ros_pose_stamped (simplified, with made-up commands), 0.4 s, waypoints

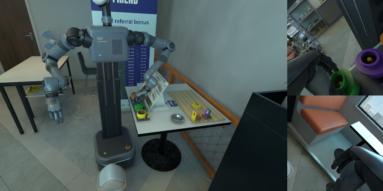R 374 -369 914, -1 -2 -100, 100 9 -1, 34, tips 17 22 123, 26 72 125, 6 72 124, -13 40 67. L 217 198 840, 0 0 -100, 22 97 0, 40, tips 16 -18 123, 26 -75 125, 6 -73 124, -13 -42 57. Base. Camera 1210 -183 1484, -81 34 -48, 37 93 5
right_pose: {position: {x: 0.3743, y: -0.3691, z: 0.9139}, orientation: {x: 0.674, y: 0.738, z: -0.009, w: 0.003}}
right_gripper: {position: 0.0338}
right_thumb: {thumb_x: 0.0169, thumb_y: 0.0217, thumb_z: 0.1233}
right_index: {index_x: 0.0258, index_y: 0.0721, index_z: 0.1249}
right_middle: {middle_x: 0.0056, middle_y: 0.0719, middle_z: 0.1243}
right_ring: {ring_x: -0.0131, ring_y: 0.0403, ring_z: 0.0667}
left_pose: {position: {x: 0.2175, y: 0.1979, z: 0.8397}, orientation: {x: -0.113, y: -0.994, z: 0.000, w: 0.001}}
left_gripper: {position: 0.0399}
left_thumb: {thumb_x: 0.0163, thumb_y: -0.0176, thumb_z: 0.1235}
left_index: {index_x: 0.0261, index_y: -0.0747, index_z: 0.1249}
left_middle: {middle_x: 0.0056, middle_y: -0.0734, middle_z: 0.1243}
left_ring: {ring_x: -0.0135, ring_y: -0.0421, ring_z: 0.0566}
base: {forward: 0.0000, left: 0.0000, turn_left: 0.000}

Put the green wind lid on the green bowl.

right_pose: {position: {x: 0.3745, y: -0.3691, z: 0.9138}, orientation: {x: 0.674, y: 0.738, z: -0.009, w: 0.003}}
right_gripper: {position: 0.0345}
right_thumb: {thumb_x: 0.0171, thumb_y: 0.0215, thumb_z: 0.1235}
right_index: {index_x: 0.0259, index_y: 0.0726, index_z: 0.1248}
right_ring: {ring_x: -0.0133, ring_y: 0.0403, ring_z: 0.0668}
left_pose: {position: {x: 0.2171, y: 0.1990, z: 0.8339}, orientation: {x: -0.113, y: -0.994, z: 0.000, w: 0.007}}
left_gripper: {position: 0.0254}
left_thumb: {thumb_x: 0.0175, thumb_y: -0.0315, thumb_z: 0.1213}
left_index: {index_x: 0.0251, index_y: -0.0672, index_z: 0.1235}
left_middle: {middle_x: 0.0056, middle_y: -0.0662, middle_z: 0.1223}
left_ring: {ring_x: -0.0132, ring_y: -0.0413, ring_z: 0.0570}
